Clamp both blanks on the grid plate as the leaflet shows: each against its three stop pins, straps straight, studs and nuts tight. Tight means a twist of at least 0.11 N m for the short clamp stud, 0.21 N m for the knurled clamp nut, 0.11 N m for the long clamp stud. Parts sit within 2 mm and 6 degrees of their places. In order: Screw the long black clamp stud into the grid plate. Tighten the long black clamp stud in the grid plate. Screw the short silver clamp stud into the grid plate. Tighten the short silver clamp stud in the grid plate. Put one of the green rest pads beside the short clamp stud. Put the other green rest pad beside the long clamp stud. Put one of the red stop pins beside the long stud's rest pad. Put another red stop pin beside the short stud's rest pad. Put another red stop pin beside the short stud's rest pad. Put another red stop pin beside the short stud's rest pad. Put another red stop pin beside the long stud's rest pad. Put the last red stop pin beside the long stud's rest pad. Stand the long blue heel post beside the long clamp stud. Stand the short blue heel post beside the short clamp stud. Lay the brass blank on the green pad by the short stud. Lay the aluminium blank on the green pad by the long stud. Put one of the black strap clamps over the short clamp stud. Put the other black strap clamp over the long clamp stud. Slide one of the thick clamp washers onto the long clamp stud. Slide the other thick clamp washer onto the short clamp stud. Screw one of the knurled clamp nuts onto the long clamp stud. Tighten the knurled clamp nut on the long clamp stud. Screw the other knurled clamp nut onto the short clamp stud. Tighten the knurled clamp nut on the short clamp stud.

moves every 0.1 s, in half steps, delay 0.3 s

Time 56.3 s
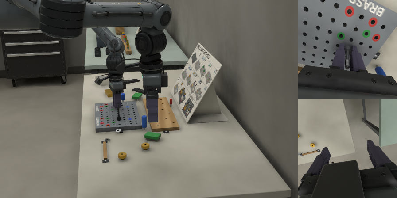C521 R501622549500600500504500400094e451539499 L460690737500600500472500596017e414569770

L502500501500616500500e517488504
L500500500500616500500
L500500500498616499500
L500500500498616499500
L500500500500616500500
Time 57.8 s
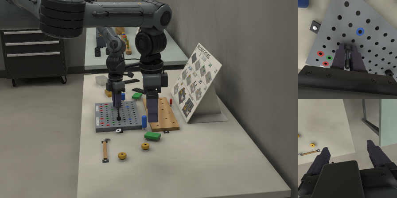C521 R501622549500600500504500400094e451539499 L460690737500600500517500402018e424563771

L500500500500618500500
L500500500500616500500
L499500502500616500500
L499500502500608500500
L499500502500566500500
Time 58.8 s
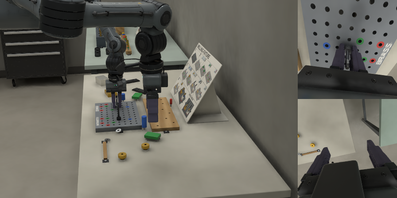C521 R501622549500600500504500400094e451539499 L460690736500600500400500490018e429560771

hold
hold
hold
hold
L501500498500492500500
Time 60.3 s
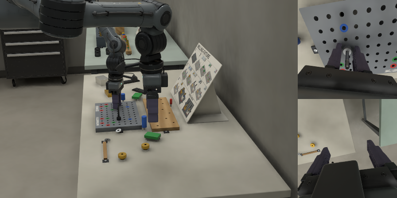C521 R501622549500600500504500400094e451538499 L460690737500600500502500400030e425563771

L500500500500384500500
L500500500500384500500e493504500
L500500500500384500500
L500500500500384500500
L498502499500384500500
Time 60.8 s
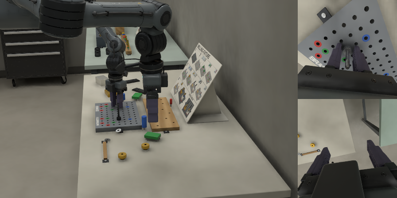C521 R501622549500600500504500400094e451538499 L460690737500600500595500468030e422564771

L500500500500384500500
L500500500499384502500
L500500500499384502500
L500500500502384501500e494508498
L500500500502384501500
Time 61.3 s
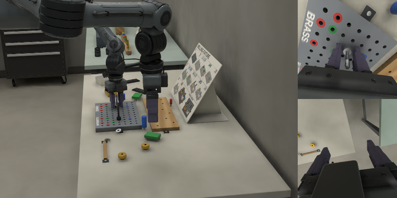C521 R501622549500600500504500400094e451538499 L460690737500600499578500563030e418567771

L503500499500384500500
L500500500500392500470
L498500499500432500500
L500500500
hold
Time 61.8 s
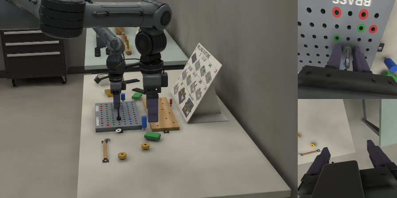C521 R501622549500600500504500400094e451539499 L460690737500600500480500598030e415569770

L502500501500500500500
L500500500
L500500500500508500500
L500500500500550500500
L500500500500594500500
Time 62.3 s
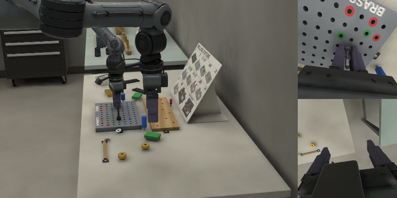C521 R501622549500600500504500400094e451539499 L460690737500600500470500595018e414570770

L500500500500612500500
L500500500500616500500
L500500500500616500500e517486504
L500500500500616500500
L500500500500616500500
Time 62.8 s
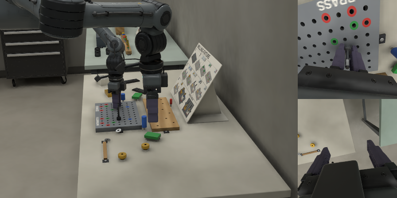C521 R501622549500600500504500400094e451539499 L460690737500600500558500581018e417568770

L500500500500616500500
L500500500500618500500
L500500500500616500500
L500500500500616500500
L500500500500616500500
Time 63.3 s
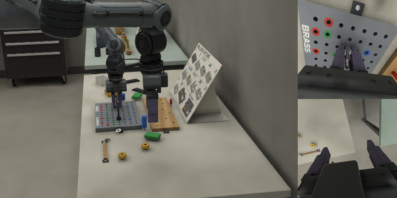C521 R501622549500600500504500400094e451539499 L460690737500600500600500494018e420566771

L500500500500618500500e516488501
L500500500500616500500
L500500500500616500500
L500500500500616500500
L500500500500618500500
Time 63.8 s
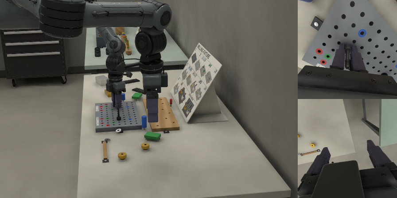C521 R501622549500600500504500400094e451538499 L460690737500600500528500404018e424563771

L500500500500618500500
L500500500500618500500
L500500500500618500500
L500500500500618500500
L500500500500610500500e520490499
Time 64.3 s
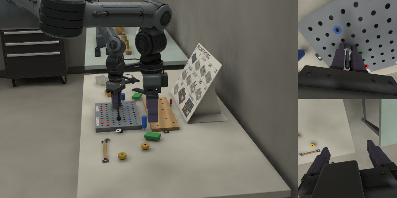C521 R501622549500600500504500400094e451538499 L460690737500600500434500425018e427561771

L500500500500568500500
L500500500500524500500
hold
hold
L500500500500500500515
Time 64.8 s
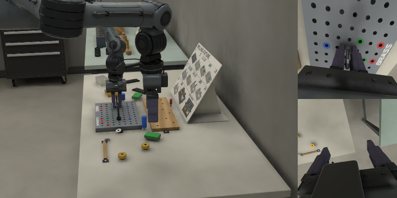C521 R501622549500600500504500400094e451539499 L460690737500600500401500489018e430560771

L500500500500500500513
hold
hold
L500494500
L500470500
L501442503500500500540
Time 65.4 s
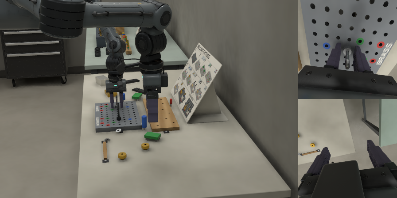C521 R501622549500600500504500400094e451539499 L460690737500600500401500489031e430560771

L504416505500498500540
L507408512499492502540
L519430536499470502540
L535464564500448500530
L545502577500438500500
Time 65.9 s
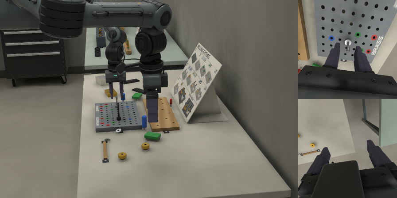C521 R501622549500600500504500400094e451539499 L461673738500600500401500487051e424549776

L546530583501434503500
L544542582502434501500
L545544580501434498500
L544544582500434500500
L545542580500436500500
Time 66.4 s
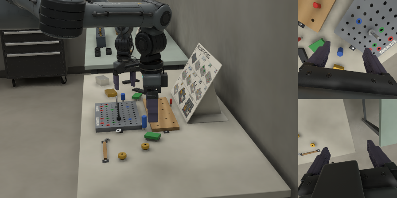C521 R501622549500600500504500400094e451539499 L473675761500600500428500430081e425549776

L536534565501448498500
L524526547501464498500
L514520526503482499500
L504514508502494501500
L500508500
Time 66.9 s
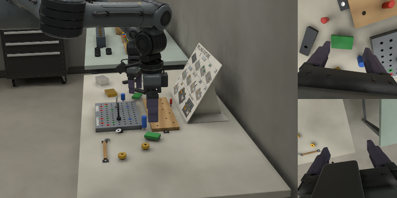C521 R501622549500600500504500400094e451539499 L483685778500600499469499405081e433559770

hold
hold
hold
L499514502
L500526500
L501530498
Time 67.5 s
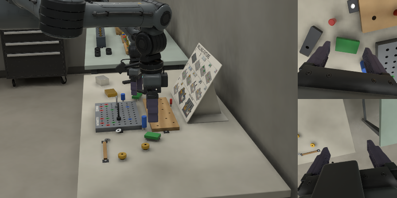C521 R501622549500600500504500400094e451539499 L483686778499600500470500405081e435561768

L503524499
L499514502501500498500
hold
hold
L502498501500500500460
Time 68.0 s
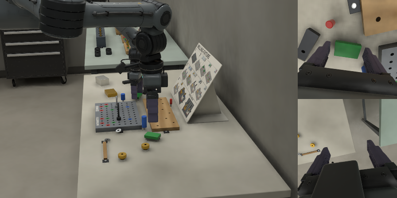C521 R501622549500600500504500400094e451539499 L483693778500600500470500405081e437565765

L500498500500500500460
L500500500500500500460
hold
hold
L500500500500500500460
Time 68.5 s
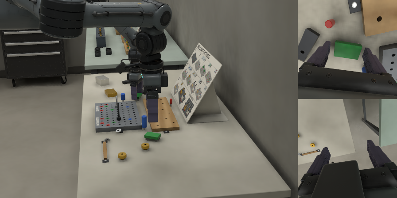C521 R501622549500600500504500400094e451539499 L483693778500600500470500405081e437565765

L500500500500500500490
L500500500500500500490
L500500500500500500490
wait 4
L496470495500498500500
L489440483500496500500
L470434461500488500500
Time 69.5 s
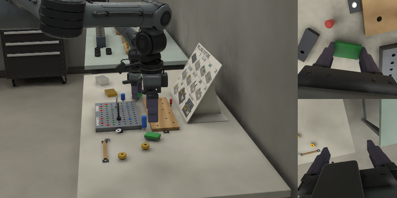C521 R501622549500600500504500400094e451539499 L483693778500600500470500405059e437565765

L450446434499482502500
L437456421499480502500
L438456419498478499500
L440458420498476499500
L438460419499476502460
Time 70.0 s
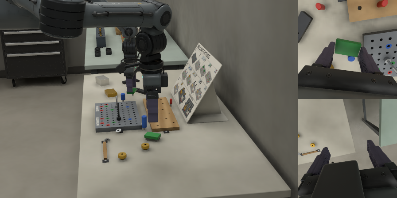C521 R501622549500600500504500400094e451539499 L473677765500600501482501402060e424552775

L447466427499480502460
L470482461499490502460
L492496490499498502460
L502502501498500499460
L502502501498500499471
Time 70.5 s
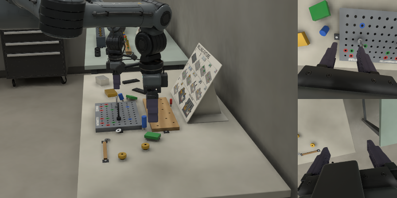C521 R501622549500600500504500400094e451539499 L459668747500600501501501400036e416546778

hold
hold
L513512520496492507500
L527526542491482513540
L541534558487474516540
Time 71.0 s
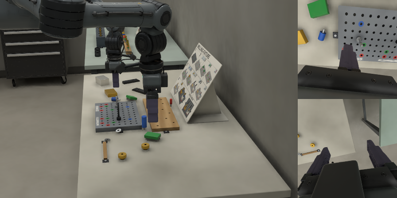C521 R501622549500600500504500400094e451539499 L459669747499600499501499400000e416546778

L543540566485472519540
L541538565487472520540
L541534558488474518540
L535532552490478515540
L530526546491482513536
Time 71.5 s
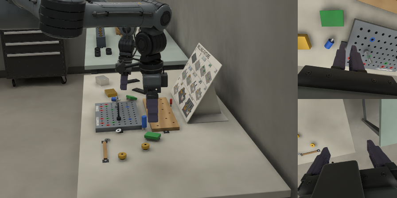C521 R501622549500600500504500400094e451539499 L470678764485598485527489404037e428556773

L520520532495486508500
L512514515
L500512507
hold
hold
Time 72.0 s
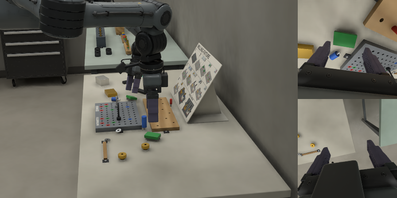C521 R501622549500600500504500400094e451539499 L476684772479595476540486409080e443567761

hold
hold
L499516502
L499534502497498501500
L499538497496496499500e531538453
L501530498496498499500e527532455
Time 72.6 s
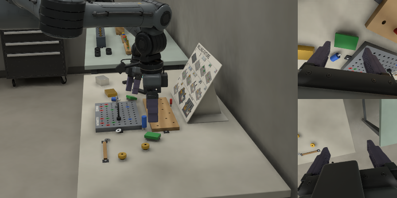C521 R501622549500600500504500400094e451539499 L476686773479595477540486409080e445569759

L501516503498500499500e517520470
Le505508489
hold
L499500502500500500460
L500500500500500500460
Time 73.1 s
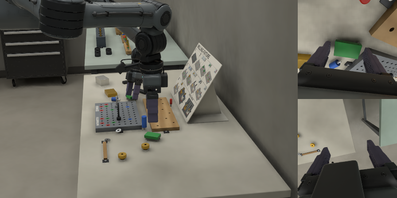C521 R501622549500600500504500400094e451538499 L476692772480594474541484410080e450576750

L502500501500500500460
L501500498500500500460
L500500500500500500460
L499500502500500500490
L500500500500500500490
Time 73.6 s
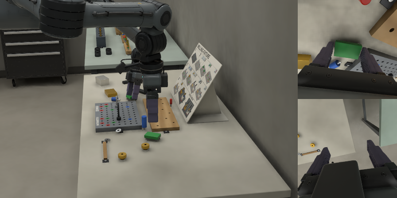C521 R501622549500600500504500400094e451539499 L476692772480594474541484410060e450576750

L500500500500500500490
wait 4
L496472495
L492446490501502498500
L488438490505504496500
L479450470504506493500
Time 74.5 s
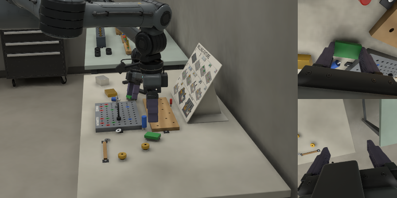C521 R501622549500600500504500400094e451539499 L476692772480594473541484410059e448574754

L477456459504508493500e428456551
L467458452508510491500e427460543
L457460438510514488500
L450460427512516486500
L451458422512516486500
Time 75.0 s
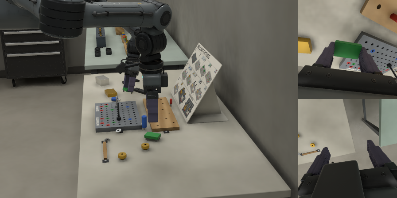C521 R501622549500600500504500400094e451539499 L470676763484597481534488407059e426559772

L449464421513518487500
L446472422513518487500
L456498433509514489500
L467532452507510493500
L481554471503506495500
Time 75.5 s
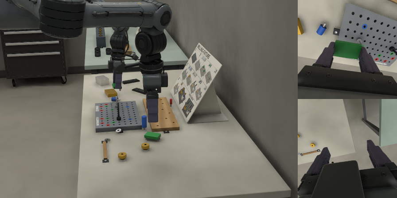C521 R501622549500600500504500400094e451539499 L456666743496600496517497402059e413547778

L492564487
L498560499501502498500
L500552500
L500538500
L498522499
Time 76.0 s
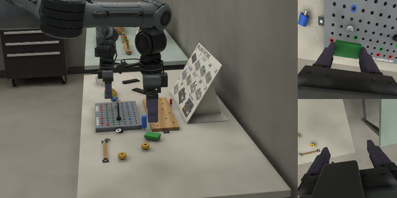C521 R501622549500600500504500400094e451539499 L451679736499600500512500401059e415557775

L500510500
hold
hold
hold
L500502500
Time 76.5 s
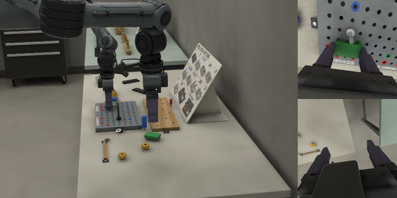C521 R501622549500600500504500400094e451539499 L451686736500600500511500401059e416561774

L500506500
L500508500
L500508500
L500508500
L500508500
L500508500
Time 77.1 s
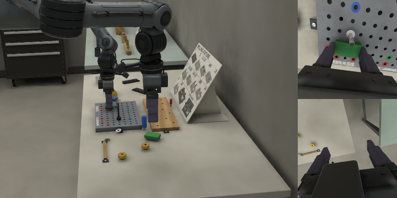C521 R501622549500600500504500400094e451539499 L451688736500600500512500401059e416562773

L500508500
L500508500
hold
L500500500
hold
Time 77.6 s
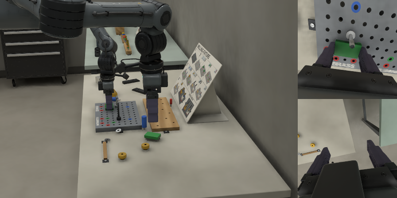C521 R501622549500600500504500400094e451538499 L451689736500600500511500401059e416563773

hold
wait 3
L500500500500498500514
L500500500500498500510
hold
hold
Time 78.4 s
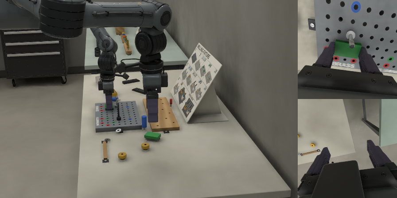C521 R501622549500600500504500400094e451539499 L451689735500600500512500401059e416563773

hold
hold
L500486500
L500458500
L501430498500500500511
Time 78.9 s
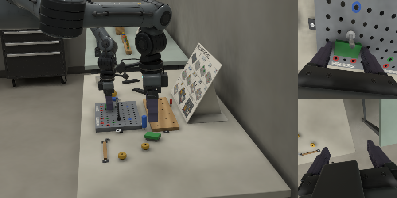C521 R501622549500600500504500400094e451539499 L451689736500600500512500401069e416563773

L503412495
L514414478500492500500
L531432453500482500500
L545464431499474502500
L553498420499468502500
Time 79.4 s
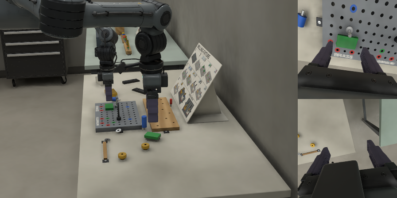C521 R501622549500600500504500400094e451539499 L452670733501600500515500401080e414552777

L557516418502468501500
L555522416502468501500
L557524418500468500500
L555524416500468500500
L555522416500468500500
